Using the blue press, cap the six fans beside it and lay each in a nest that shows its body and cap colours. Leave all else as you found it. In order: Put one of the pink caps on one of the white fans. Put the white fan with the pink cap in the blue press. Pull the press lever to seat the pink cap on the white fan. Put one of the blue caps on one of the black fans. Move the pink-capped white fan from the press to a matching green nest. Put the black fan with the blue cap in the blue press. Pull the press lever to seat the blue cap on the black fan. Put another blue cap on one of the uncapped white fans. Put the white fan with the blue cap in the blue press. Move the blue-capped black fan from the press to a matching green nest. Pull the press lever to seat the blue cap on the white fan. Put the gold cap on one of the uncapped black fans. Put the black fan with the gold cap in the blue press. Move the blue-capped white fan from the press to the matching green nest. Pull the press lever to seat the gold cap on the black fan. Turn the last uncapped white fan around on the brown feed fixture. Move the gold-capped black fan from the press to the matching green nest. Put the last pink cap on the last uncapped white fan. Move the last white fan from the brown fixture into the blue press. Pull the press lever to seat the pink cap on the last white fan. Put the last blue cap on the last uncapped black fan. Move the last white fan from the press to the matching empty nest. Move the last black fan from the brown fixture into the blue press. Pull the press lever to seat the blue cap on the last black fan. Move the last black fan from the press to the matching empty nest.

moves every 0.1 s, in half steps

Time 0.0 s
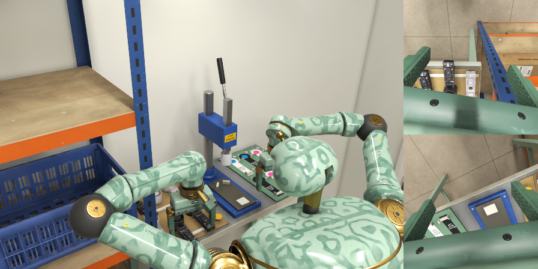C528 R563687514500600500407500463110e635632515 L494685458500600500407500462110e444629405

hold
B497497500
B489490500
R504498498 L504498498 B479481500
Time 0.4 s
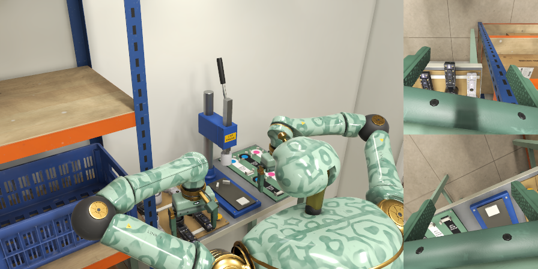C528 R566688513501600500407501463110e638632514 L497685457501600500407500462110e446629404

B471473500
B468470500
B470472500
B476478500
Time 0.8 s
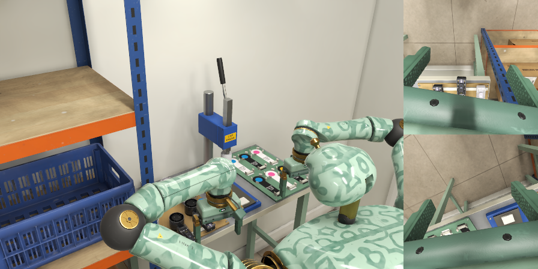C528 R583687505500600500407500463110e653631507 L514685449500600500407500462110e462628397

B486486500
hold
hold
hold
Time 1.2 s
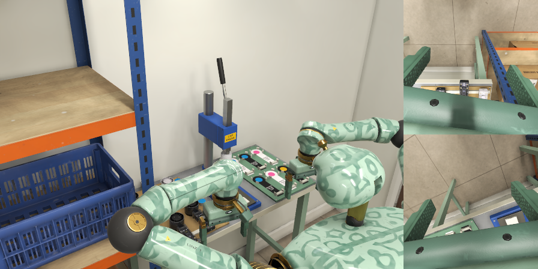C528 R585688504501600500407501463110e658632505 L516685448500600500407500462110e466628395

hold
hold
hold
hold
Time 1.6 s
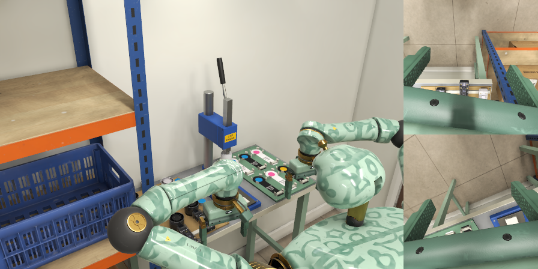C528 R585687504500600500407500463110e658632505 L517685448500600500407500462110e466628395

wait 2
R501496498 L501496498
R501488498e500492497 L501490498e501492498
R501478498e502482494 L501478498e502482497
R501466496502500501500e501470488 L502466497502500501500e504472495
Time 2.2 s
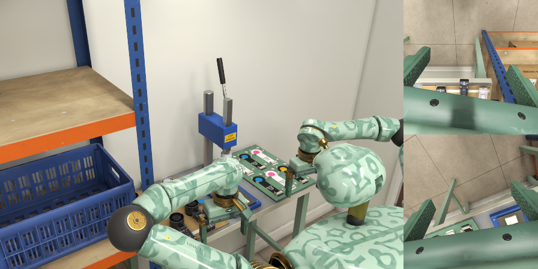C528 R585685504500600500407501463110e658630504 L517682448500600500407500462110e467627395

R501458496e501462488 L502458497e505466494
R501450498e501456486 L502450497e506460492
R500450500e501456486 L501452498e506458492
R501456498e499458487 L501456498e506458492
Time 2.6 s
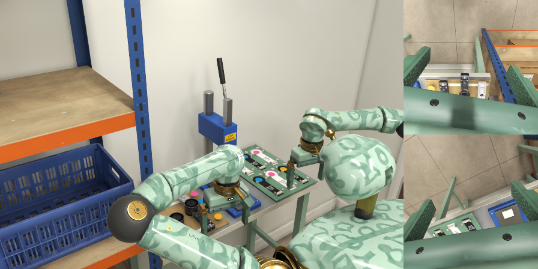C528 R585675503500600501407500463110e658621501 L517673447500600501407500462110e468618393

R501460498e499460487 L500460497e505460494
R500460500e499458487 L500458500e505458494
R500456500e499456487 L500456500e506456495
R501456498e499456487 L500456500e508456493
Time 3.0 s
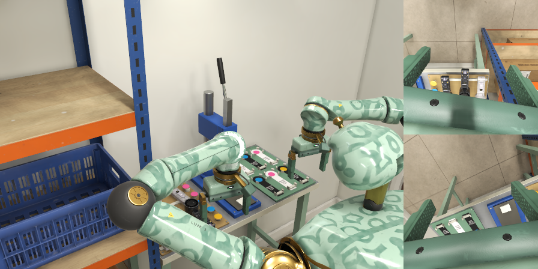C528 R585666503500600501407500463110e658612498 L517664447500600500407500462110e469609392

R501458498e499458487 L500458500e505460494
R500462500e498460489 L501462498e505462494
R500462500e500462490 L501462498e505462494
R500462500e500464490 L500462500e504462495
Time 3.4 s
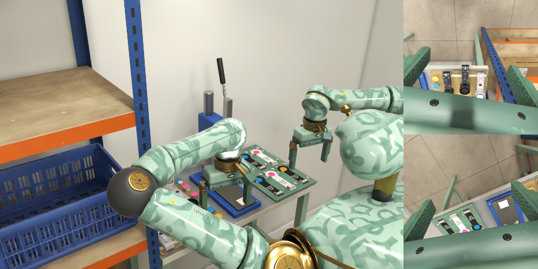C528 R585657503500600501407500463110e658603496 L517655447500600500407500462110e471601391

R501460498e500460490 L500460500e505460496
R500458500e498458489 L500458500e506458495
R500464500e499462492 L501464498e505462496
R500464500e499462492 L500462500e505462496
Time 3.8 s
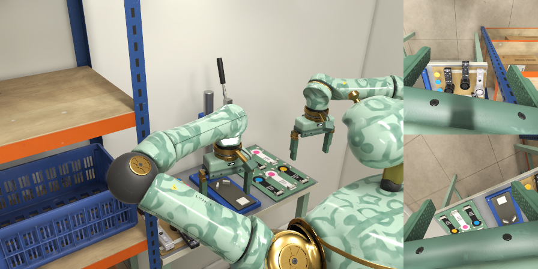C528 R586649503500600501407501463110e658595493 L517647447500600500407500462110e472592390

R500462500e499462492 L500460500e505460496
R498458499e499460492 L500458500e505460496
R500460497e499460492 L500462500e504462498
R500462500e499460492 L500462500e504462498
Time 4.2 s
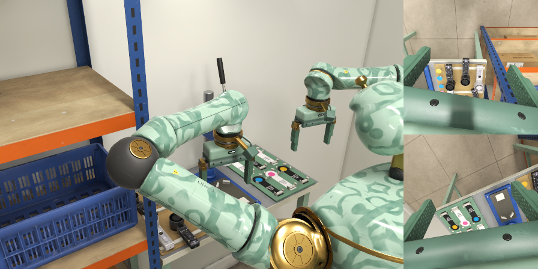C528 R585641503500600501407501463110e657586492 L517639447500600500407500462110e473584389

R502464501e498462493 L502462501e504462498
R502468501e499466494 L502468501e503464500
R500478500e498472499 L500478500498500499500e500472500
Re497486500
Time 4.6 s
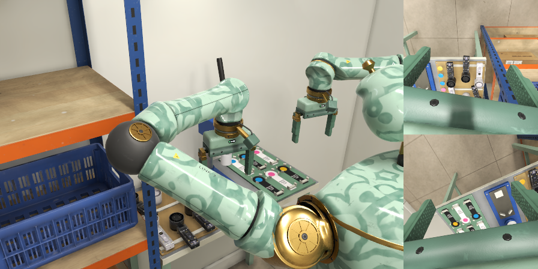C528 R585635504500600501407501463110e657579490 L517632448500600500407500462110e473576389

R500498500498500499500
hold
hold
hold
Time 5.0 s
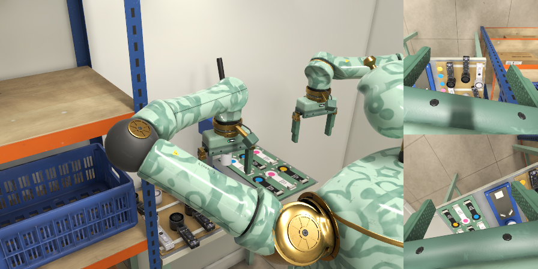C528 R585635504501600500407501463110e657579491 L516632448500600500407500462110e473576389

hold
hold
L502500501502504501500
L504504505500508503500
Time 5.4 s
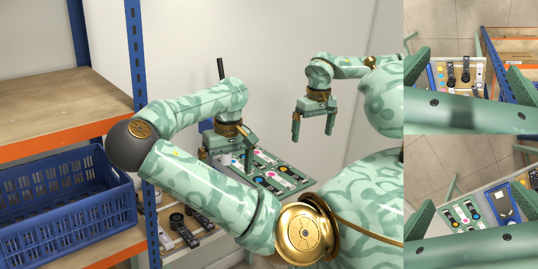C528 R585635504501600500407501463110e657579491 L517632448500600500407500463110e473576389

L507508508501512506500e500508520
L509510511502516507500e498516526
L511514515504520508500e500516530
L513518519503524510500e502518538
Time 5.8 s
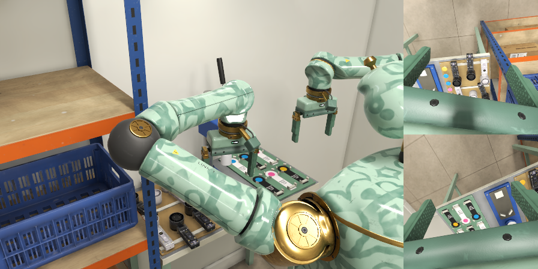C528 R585635504501600500407501463110e657579491 L518635450495600502404496474110e473578395

L519520521503528510500e503524544
L526520526506532509500e502532548
L532522531509534509500e504538552
L537524534511536505500e503552554
